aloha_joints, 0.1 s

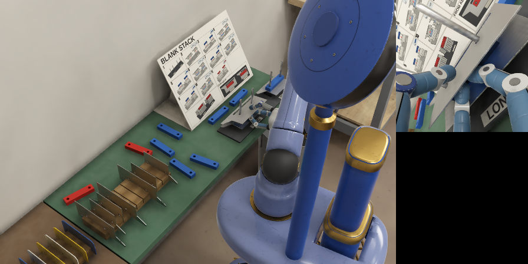R joints 78 50 -15 131 102 91 1, 294 -356 55, 97 -17 -17, -17 1 -99, 12, tips 0 -16 146, 12 7 146, -11 6 146. Torso joints 516. Base. Camera -226 1026 1379, 34 -63 -70, -88 -47 -1
[1.355, 0.875, -0.255, 2.287, 1.786, 1.593, 0.022, 0.09, 0.000, -0.016, 0.146, 0.012, 0.007, 0.146, -0.011, 0.006, 0.146, 0.516, 0.000, 0.000, 0.000]

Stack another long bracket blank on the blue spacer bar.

[1.359, 0.876, -0.258, 2.286, 1.780, 1.595, 0.022, 0.14, 0.000, -0.016, 0.147, 0.017, 0.010, 0.146, -0.016, 0.008, 0.147, 0.516, 0.000, 0.000, 0.000]
